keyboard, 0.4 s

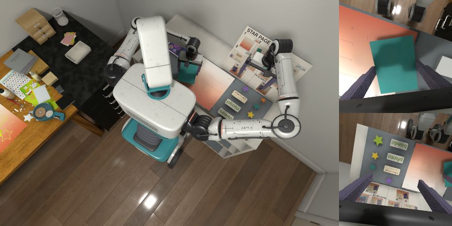R 430 855 461, 0 100 0, -85 0 53, 128. L 133 1081 647, 0 100 0, -97 0 23, 111. Base. Camera 1152, 1 95 32, 100 -1 0

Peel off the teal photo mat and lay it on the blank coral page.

L> d32 f25 s17 e14 x5
